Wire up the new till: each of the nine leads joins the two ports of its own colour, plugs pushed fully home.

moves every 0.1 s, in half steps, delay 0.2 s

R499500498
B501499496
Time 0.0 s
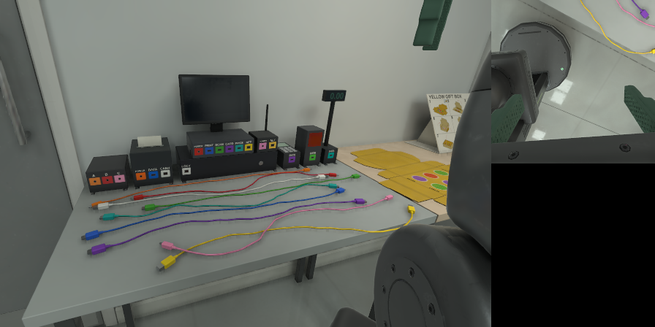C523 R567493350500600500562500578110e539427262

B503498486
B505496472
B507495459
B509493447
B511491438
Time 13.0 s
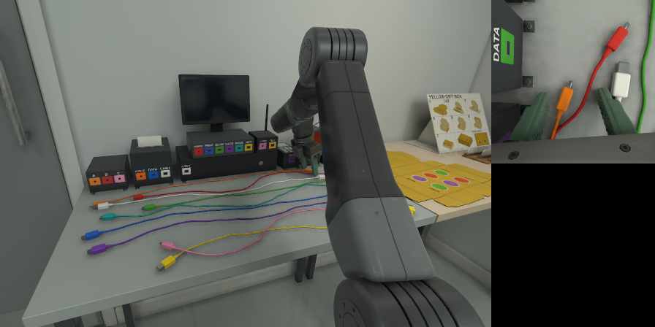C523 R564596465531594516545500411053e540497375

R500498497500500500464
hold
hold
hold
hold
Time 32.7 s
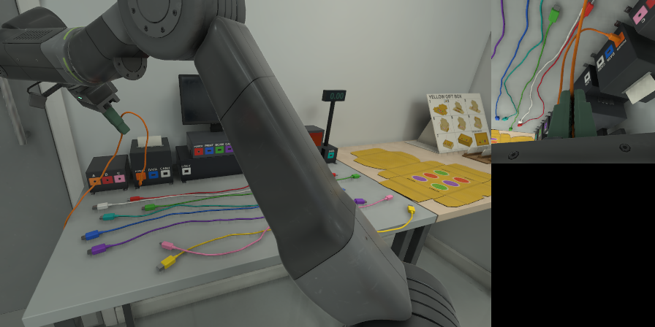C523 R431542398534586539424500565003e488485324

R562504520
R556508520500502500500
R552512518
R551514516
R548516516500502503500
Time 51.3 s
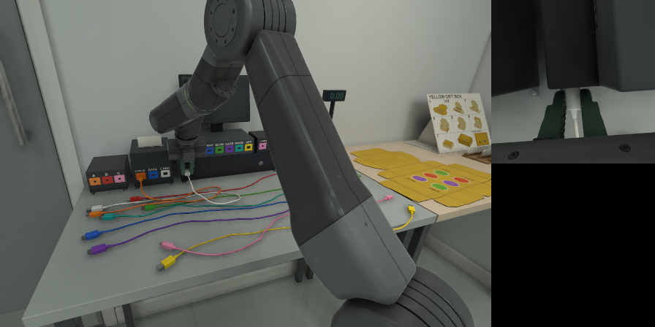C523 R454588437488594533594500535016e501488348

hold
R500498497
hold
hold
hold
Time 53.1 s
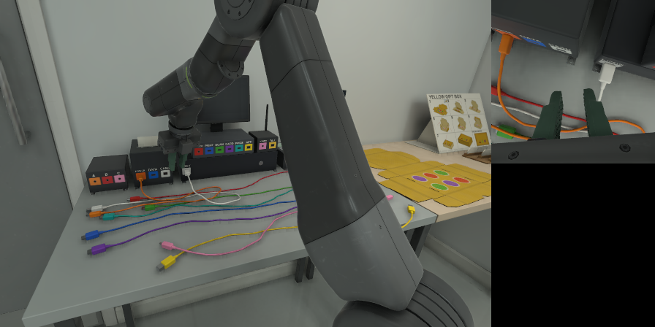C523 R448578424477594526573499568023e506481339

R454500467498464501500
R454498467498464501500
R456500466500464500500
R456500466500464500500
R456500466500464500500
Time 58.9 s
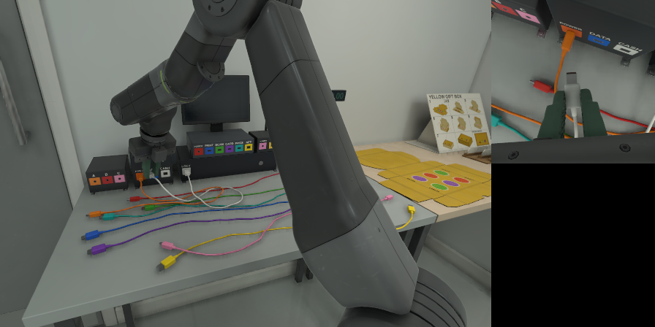C523 R435579413475593527574500568016e500481334

R532532518500536500500
R519534518501534502500
R506530518503530500500
R498518520502518499500
R495506519500508500500
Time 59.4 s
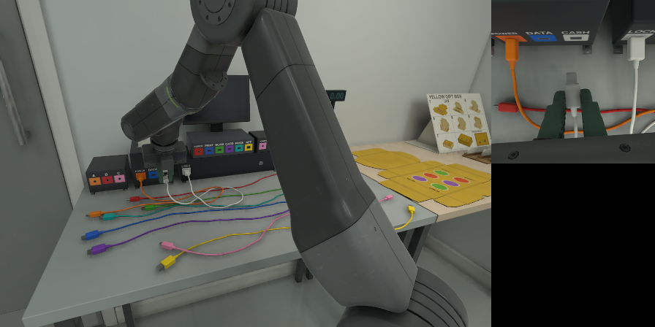C523 R442587418485593534592501539016e499483337

R497500512
hold
hold
hold
R499498511501498502500
R496498524
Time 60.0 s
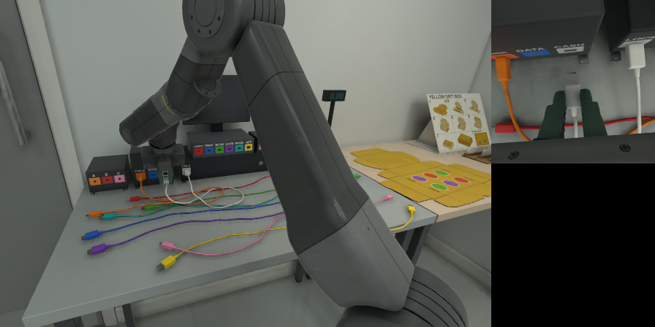C523 R441589422487593535594500533016e496486339

R494498528
R496498524
R494496522
R493496521
R494498522
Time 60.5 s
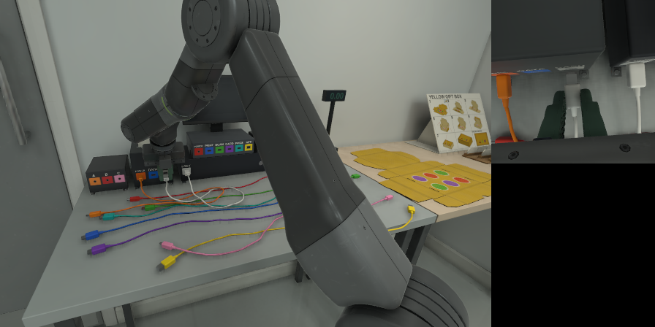C523 R439589427487593536594500534016e495488343

R492498529
R489498531504498502500
R487498538
hold
R491500527508500504500
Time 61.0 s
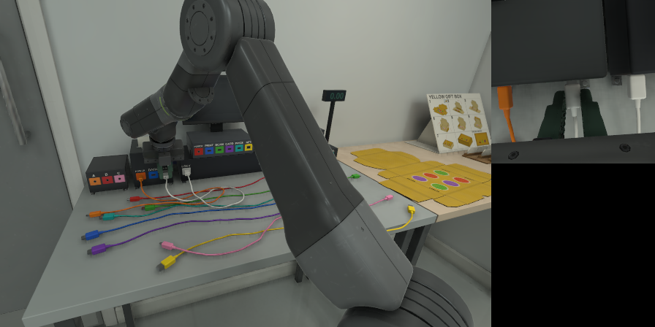C523 R438589430488594533594500535016e493492346

R495500514505500503500
R500500500
R503498498504500502500
hold
R503498500
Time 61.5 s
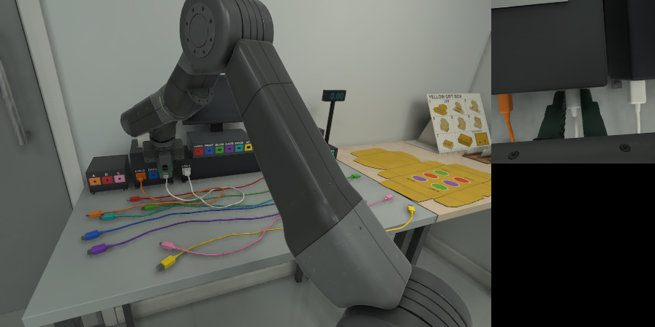C523 R438588431488594533594500535016e494491345

hold
R503498500501500502510
R503498500501500502507
hold
hold
hold
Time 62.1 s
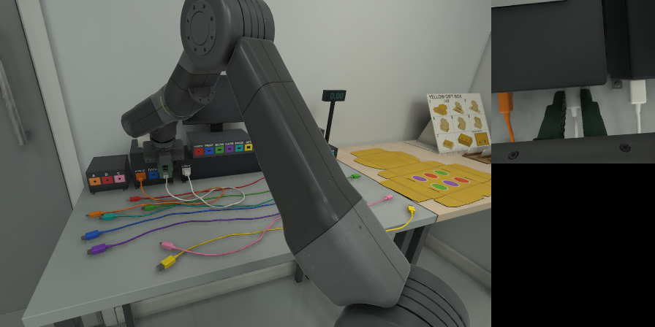C523 R438589431487593533594501535024e494490345

hold
hold
hold
R504484492500498500500
R506468482500494500500
R507460474500482500500
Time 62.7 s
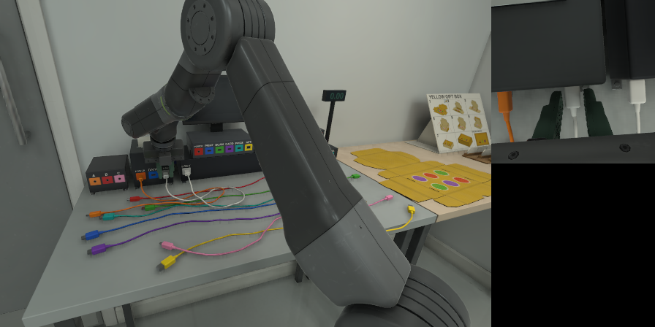C523 R438589431487593534594501535023e494490345

R507462467500468500500
R496470460500462500500
R484480457500462500503
R473494455499462498500
R467500457499462498500
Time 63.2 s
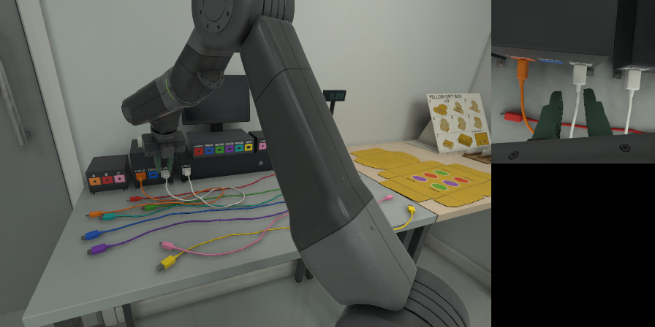C523 R439580423480593530584500554023e499484339

R464504460500462500500
R464504460500462500500
R465504459500462500500
R464504457500462500500
R465506459499462498500
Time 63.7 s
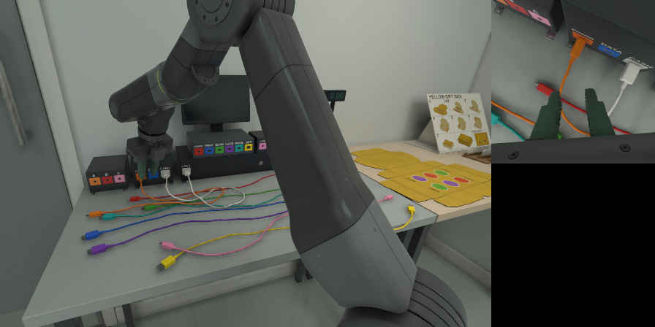C523 R429580412472594522560500580026e498483336

R467506457499462498500
R465504459500462500500
R467502457500462500500
R467504457500462500500
R467504457498462501500
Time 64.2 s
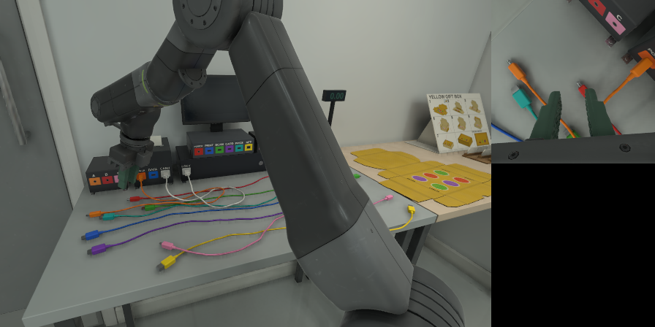C523 R419582401467594510528499596026e495484334

R467508457497464500500
R469510461500464500500
R477512464500468500500
R485510474500476500500
R492506486500488500500
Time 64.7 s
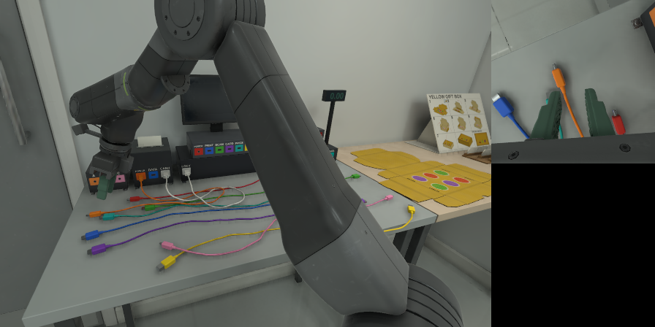C523 R410585390466594498493500600026e489487333

hold
hold
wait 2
R498506497500492500500
R491516495500486500500
R488528494498484501500
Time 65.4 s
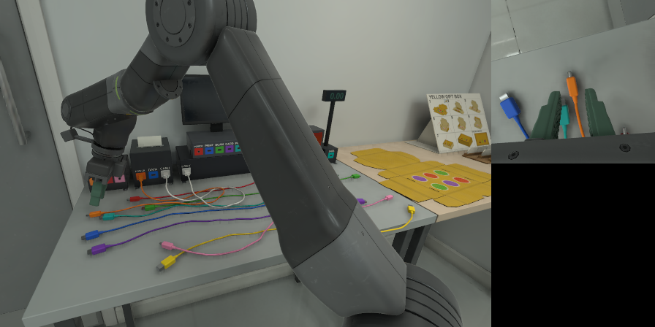C523 R407586386467594494482500598026e488489333

R489532496498484501500
R495532497500490500500
R499526498501496502500
R502514499
hold
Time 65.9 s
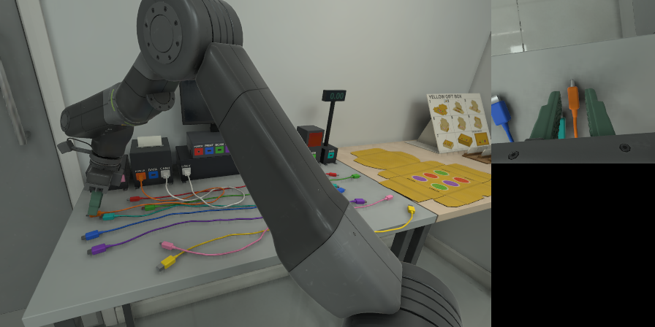C523 R404595385468594489469500595026e483494336

hold
R502498499500500500474
hold
hold
hold
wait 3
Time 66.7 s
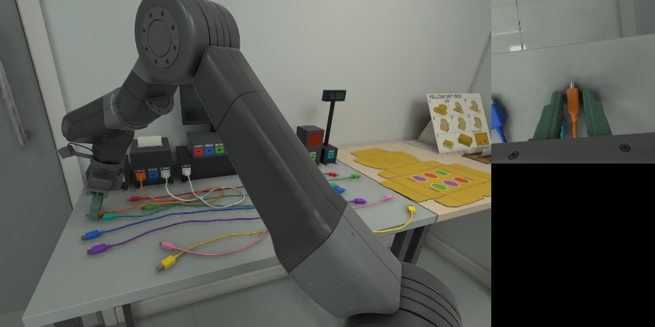C523 R404596385468594489469500595012e482494336

hold
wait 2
R502484499500502500500
R502470499500506500500
R503468500501518502500
R501474502501530502500
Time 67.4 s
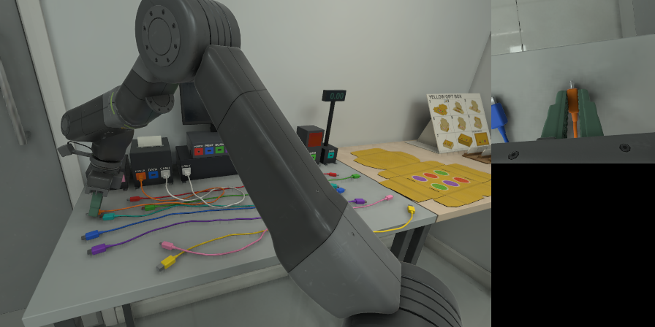C523 R404594385467594490470500595011e483494336

R500474503501536502500
R501476504501538502500
R499478508501536502500
R495478509501536502500
R490484513501536502500
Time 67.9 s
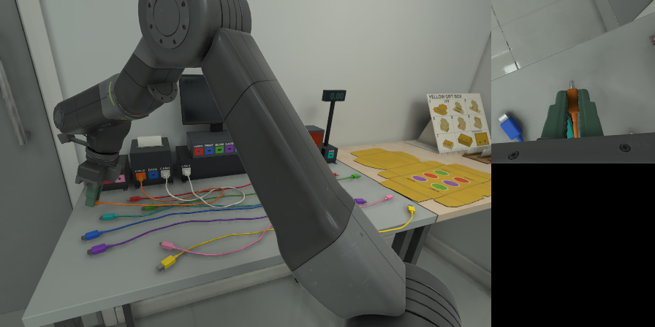C523 R404587386465594501499499600011e486489332

R490490516502536503500
R489494519502538503500
R489496519501538502500
R486498518501536502500
R486500518502536503500
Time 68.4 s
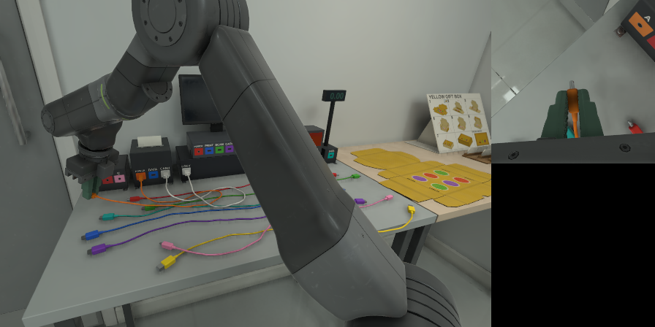C523 R401585391466593514533498594011e485489330

R489498519501536504500
R489498519500536503500
R489498519501538502500
R488498517501538502500
R490498516502536503500
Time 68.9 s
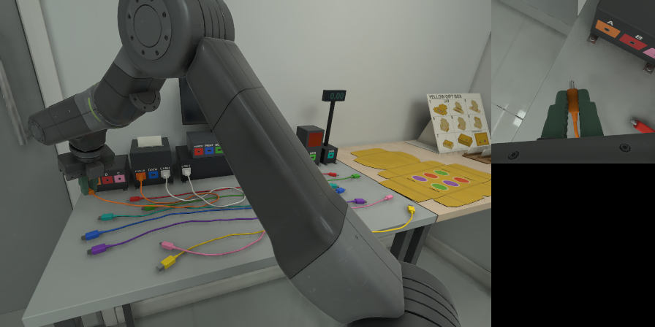C523 R396585397472592526566499575011e480493330

R491502517502536503500
R494504518501536502500
R495510517501536502500
R498512514501536502500
R500512513501532502500
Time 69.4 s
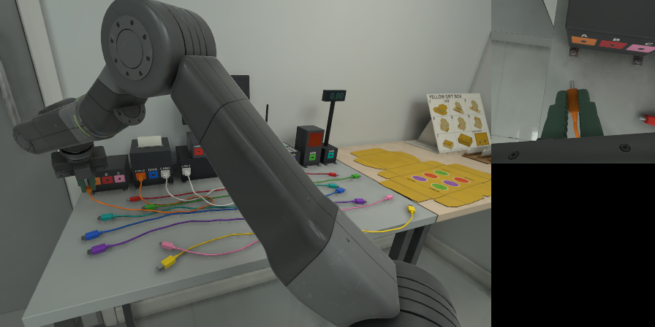C523 R394586401480592535586499551011e476497330

R498506517501518502500
R496504518
R499500511
hold
hold
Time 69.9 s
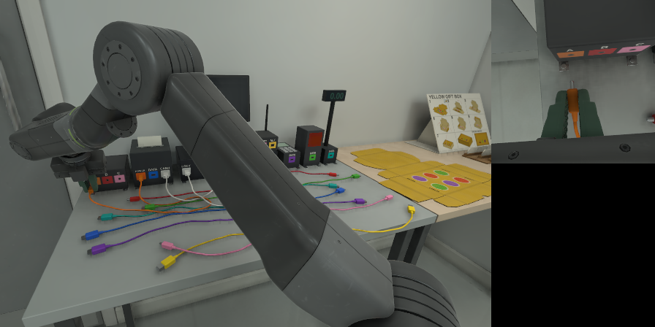C523 R393589406486591539594500535011e471503332

R502498499500502500500
hold
hold
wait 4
R499496511
R496496524
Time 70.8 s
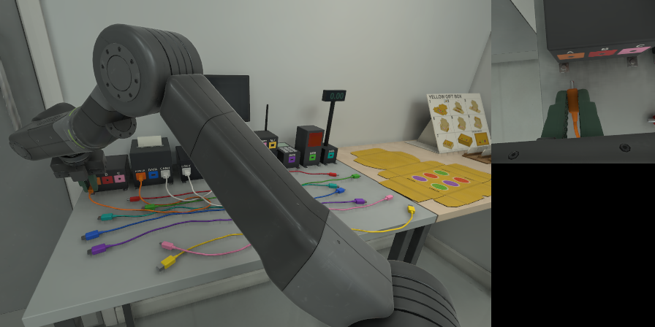C523 R392589406486591539594500534011e471504332

R495496527498498501500
R496496524
R494496522501500502500
R493498521
R495496519
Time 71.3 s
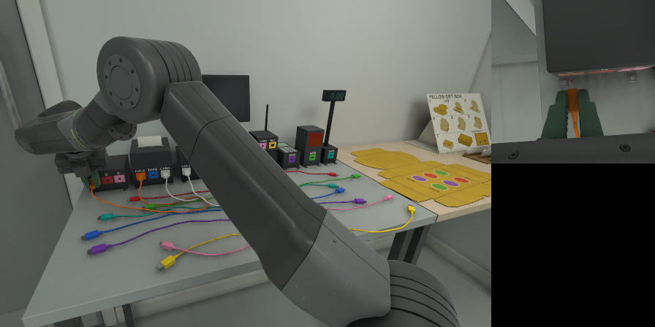C523 R391588411486591538594500535011e470507336

R493496526
R491498530
R489498531
R489498529
R491498525
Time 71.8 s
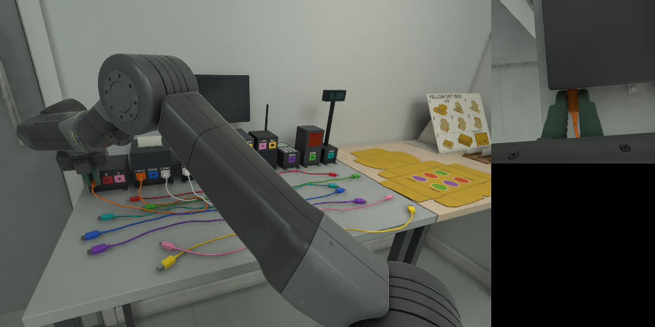C523 R390588414487592536594500534011e467512338

R496498511505498503500
R502498499502498503500
R505498496
hold
hold
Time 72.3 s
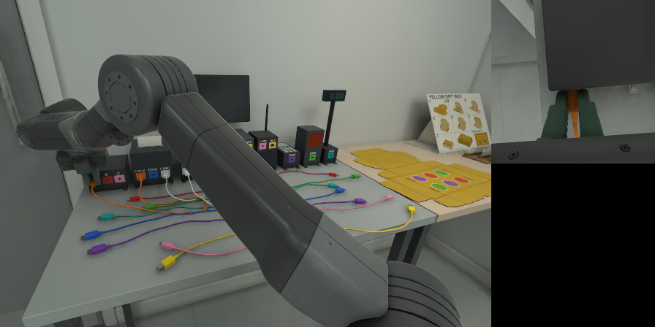C523 R390588414486592536594500535011e468510338

R504498499500500500510
R504498499500500500507
hold
hold
R502496499
hold
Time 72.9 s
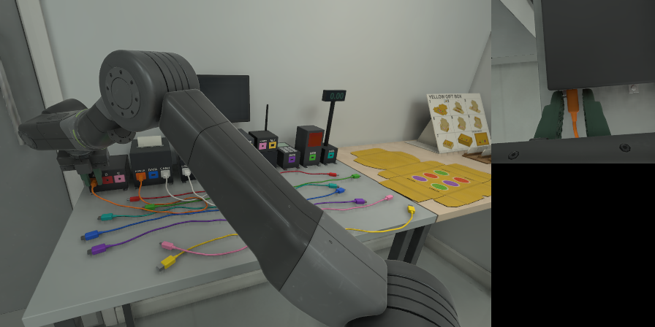C523 R390588414486592536594501535018e468510338

hold
hold
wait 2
R504482492
R510466484500504500500
R526452472500512500500
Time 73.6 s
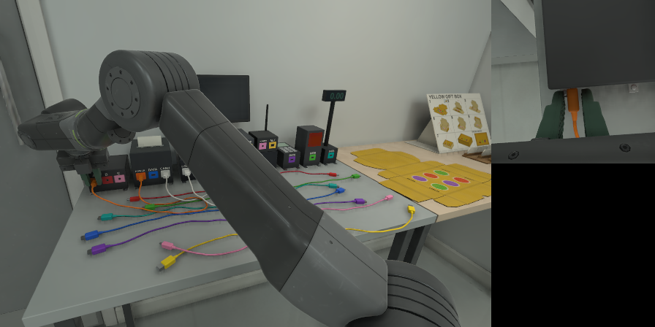C523 R390588414486592536594501535018e468510338

R545452470500522500500
R574466490500528500500
R599488516500530500508
R610500531498532501500
R609502532498532501500
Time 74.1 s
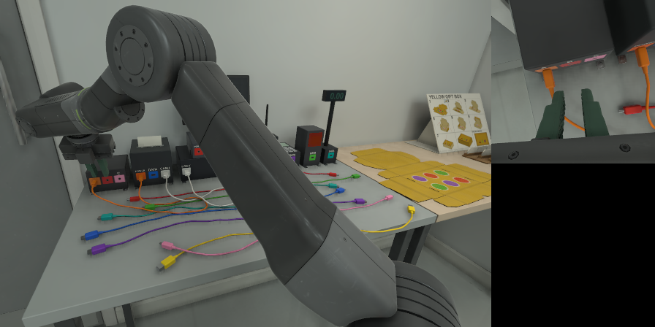C523 R402578410492592539598501518018e475499333

R607500530500532500500
R609500529500530500500
R609500529498530501500
R610500531498532501500
R610500531499532498500
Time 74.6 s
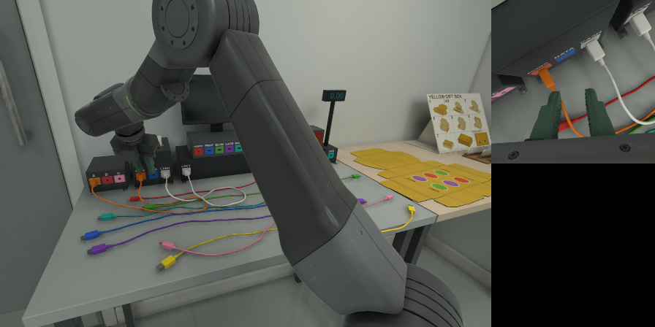C523 R432579418503592538599502489026e488489336

R609500529499532498500
R609502529500532500500
R609500529500530500500
R609500529500530500500
R607500530500532500500
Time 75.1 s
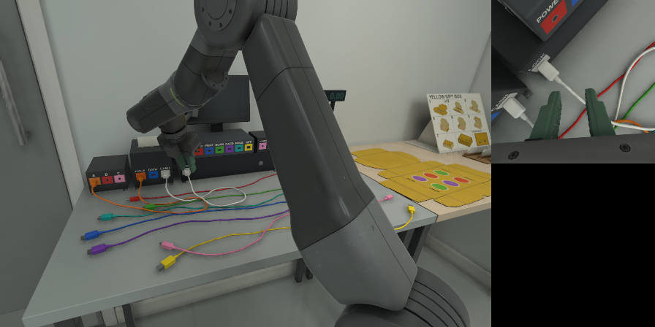C523 R461580427513593535592502460026e500484340

R609502529500532500500
R608502527500530500500
R608500527498530501500
R606500529497532500500
R606500529499532498500
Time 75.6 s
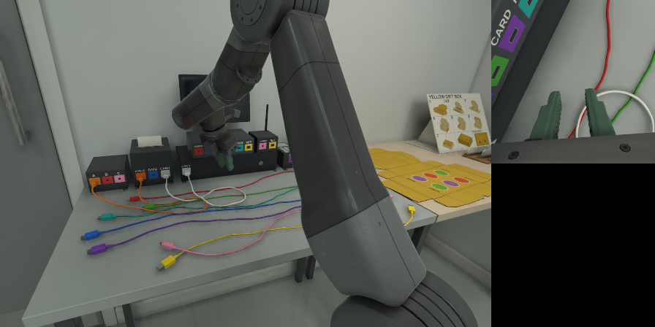C523 R490581435522593529576502435026e511481345

R606502529500532500500
R608500527500530500500
R608500527500530500500
R606502529500532500500
R605502527500532500500
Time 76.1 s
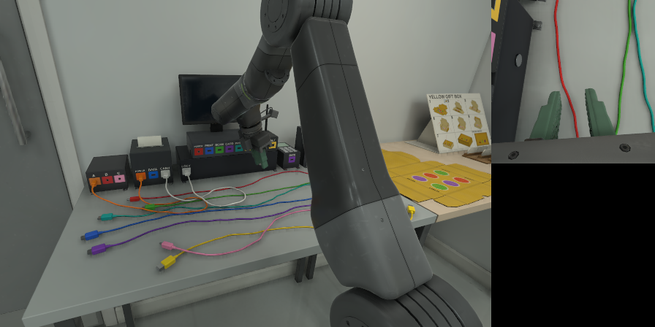C523 R519581443529593520554502416026e521482352

R605502527500530500500
R605500527500530500500
R605502527500532500500
R605500527499532498500
R605500527499530498500
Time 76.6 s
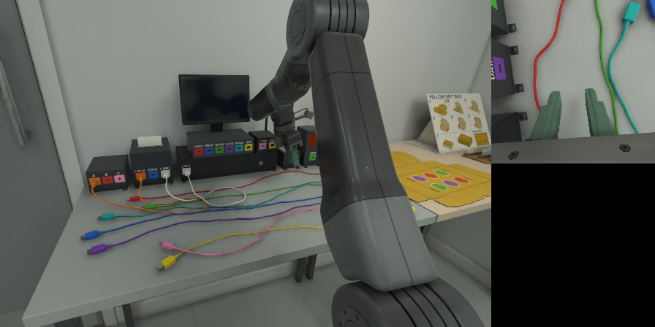C523 R548582451533594510527501404026e531486361

R602502527500530500500
R595504524500528500500
R583506521500526500500
R560508514500518500500
R538512506502512499500
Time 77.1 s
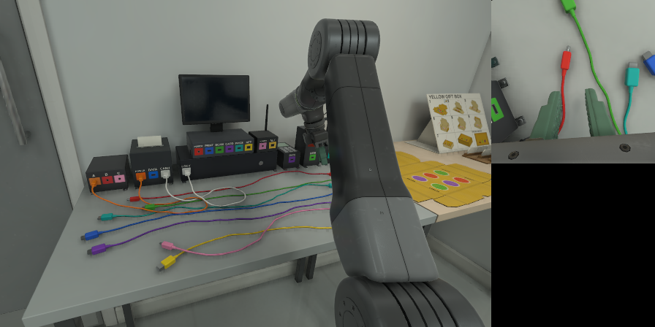C523 R575583458534594500499500400026e543494372

R517508502502506499500
hold
hold
hold
hold
hold
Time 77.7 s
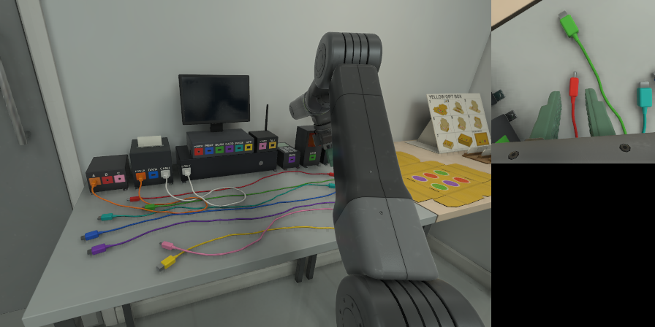C523 R583585460534594497491500400026e548498376

R496498498
hold
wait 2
R505510496
R509522495500502500500
R512534496
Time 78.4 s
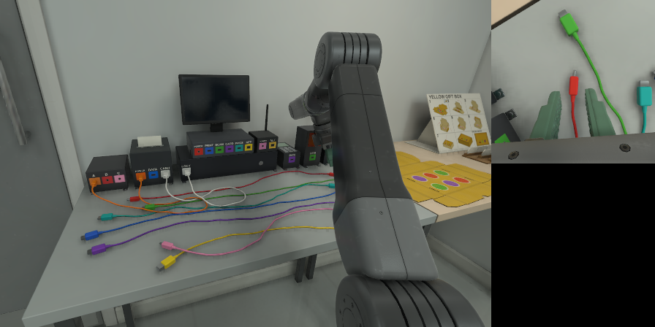C523 R582585460534594497491500400026e547498376

R510538497
R506534498
R502528496
R500514497
hold
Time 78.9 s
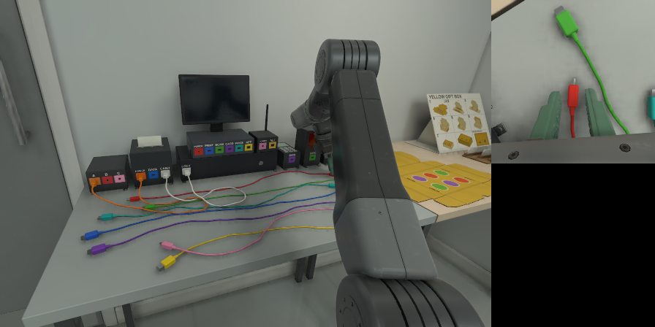C523 R585594460534594497490500400026e549501379

hold
R499498498500502500474
hold
R499498498500500500500
hold
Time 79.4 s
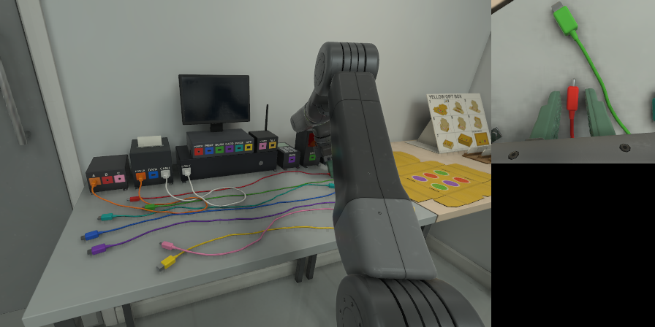C523 R585597460534594497489500401013e549502380

hold
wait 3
R498482497500498500500
R492464496500494500500
R478444492500484500500
R465434484500474500500
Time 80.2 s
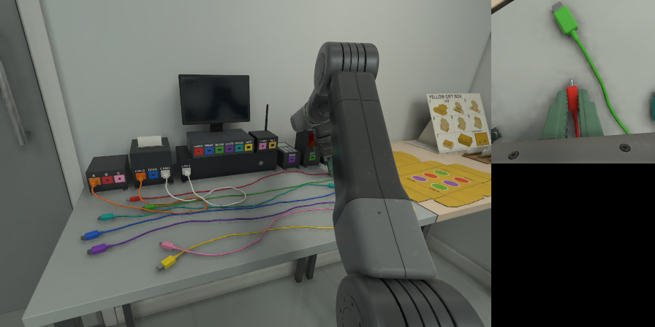C523 R585595459534594497490500400011e549502379

R457424480500466500500
R454422483500464500500
R454420483500464500500
R452422481500464500500
R448422479500464500500
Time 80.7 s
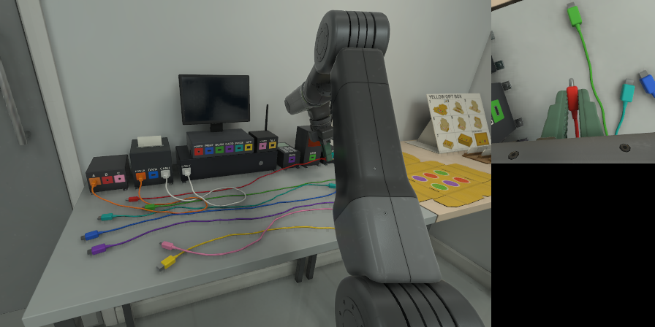C523 R575576456534594506518500402011e544487365

R443428479500464500500
R436434477500464500500
R431444473500464500500
R424456471500462500500
R418466470500462500500
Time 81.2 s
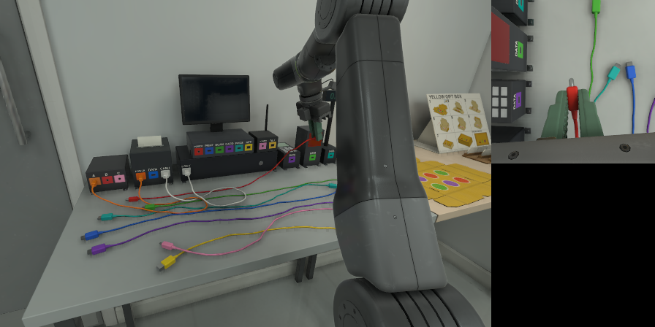C523 R561558451530594517548500412011e540479353

R414476471500464500500
R413486469500464500500
R411494468500464500500
R411496468500464500500
R410500469500464503500
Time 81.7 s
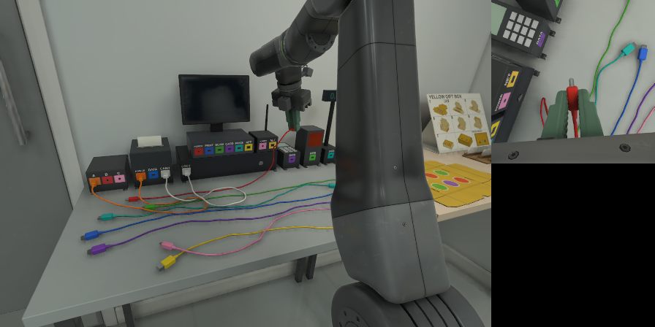C523 R539550444523594526575500434011e535472340

R410502469500464503500
R411504471500464500500
R411508471500462500500
R411516473500462500500
R412522478500464500500
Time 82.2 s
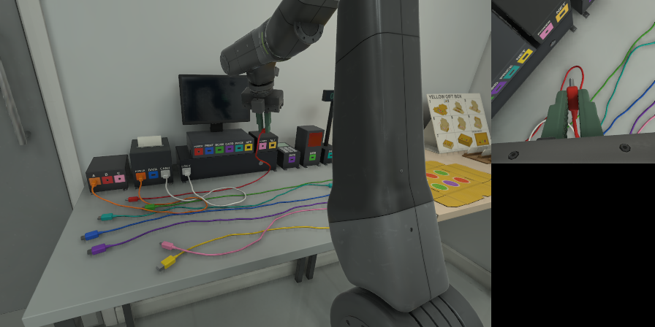C523 R514550436513594532593500463011e530470332

R411528481500464500500
R414532484500464503500
R416538484500464503500
R418542486500462500500
R417542489500462500500
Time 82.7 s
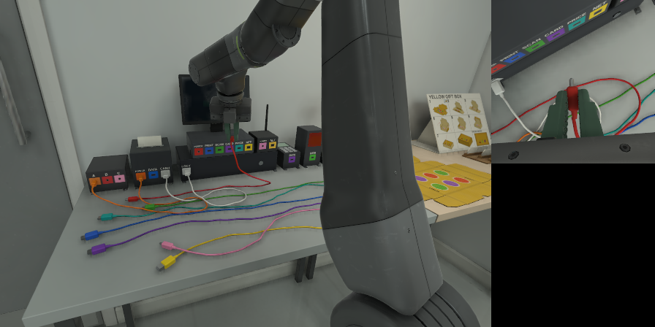C523 R490557430501594535600500497011e524471331

R421540490501466502500
R446538499501472502500
R470534511500478500500
R486520518498488501500
R492508519
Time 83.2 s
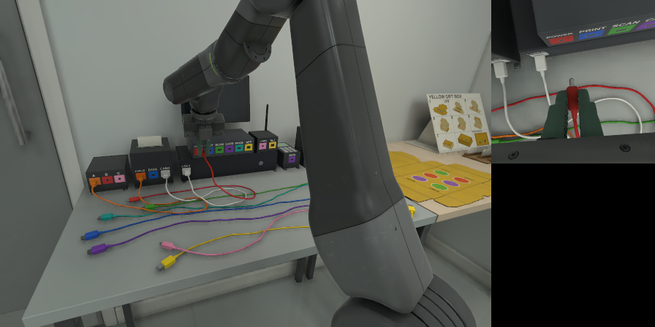C523 R469569428490594534596499529011e515475335

R499500511
hold
hold
hold
hold
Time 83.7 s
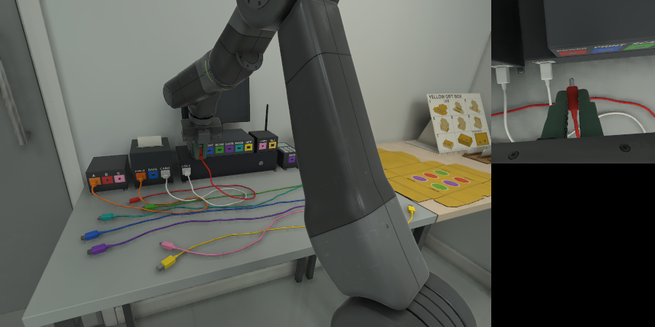C523 R467572432488594533594500534011e513478339

hold
hold
R504498499
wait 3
R499498511
R496500524
R494500528
